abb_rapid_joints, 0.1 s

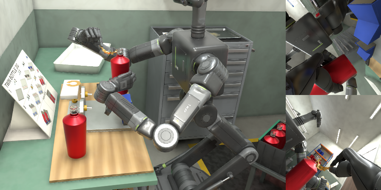R joints 64 21 -23 73 142 -91 -65, 457 -74 350, -31 86 -42, -32 32 89, 0, tips 14 40 125, 16 54 126, 6 44 68, -10 41 61, -21 40 55. L joints 51 28 -43 99 133 -81 -153, 367 -24 202, 4 -99 -9, 100 4 2, 70, tips 17 0 125, 21 -85 126, 4 -85 126, -12 -86 122, -27 -88 109. Torso joints 248. Base. Camera 554 1194 762, -21 -86 -46, -98 21 5
T_ROB_R: MoveAbsJ [64.5,21.3,-23.3,73.5,142.4,-90.6,-65.1], vmax, fine, tool0;
T_ROB_R: g_MoveTo 0.0;
T_ROB_R: Set_thumb [14.4,40.3,125.1];
T_ROB_R: Set_index [16.2,53.9,126.2];
T_ROB_R: Set_middle [6.3,43.6,68.2];
T_ROB_R: Set_ring [-9.8,40.9,61.0];
T_ROB_R: Set_little [-21.4,40.2,55.3];
T_ROB_L: MoveAbsJ [50.6,28.3,-43.0,99.0,133.4,-81.4,-153.3], vmax, fine, tool0;
T_ROB_L: g_MoveTo 70.0;
T_ROB_L: Set_thumb [16.6,0.0,124.6];
T_ROB_L: Set_index [20.8,-84.9,125.6];
T_ROB_L: Set_middle [4.0,-85.1,125.5];
T_ROB_L: Set_ring [-11.9,-85.9,121.7];
T_ROB_L: Set_little [-26.8,-87.7,109.2];
Set_torso [248.3];
Set_base [0.0,0.0,0.0];

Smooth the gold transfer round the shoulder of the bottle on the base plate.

T_ROB_R: MoveAbsJ [65.0,20.8,-23.4,72.1,142.1,-91.2,-65.6], vmax, fine, tool0;
T_ROB_R: Set_thumb [15.0,46.8,123.2];
T_ROB_R: Set_index [17.1,47.8,124.1];
T_ROB_R: Set_middle [6.2,43.5,68.1];
T_ROB_R: Set_ring [-9.9,41.1,61.1];
T_ROB_R: Set_little [-21.1,40.2,55.3];
T_ROB_L: MoveAbsJ [50.7,28.4,-43.0,99.1,133.5,-81.4,-153.2], vmax, fine, tool0;
T_ROB_L: g_MoveTo 55.0;
T_ROB_L: Set_thumb [13.7,-55.0,113.6];
T_ROB_L: Set_index [20.5,-55.3,120.4];
T_ROB_L: Set_middle [4.8,-68.2,122.2];
T_ROB_L: Set_ring [-11.8,-77.1,120.6];
T_ROB_L: Set_little [-26.8,-84.7,110.2];
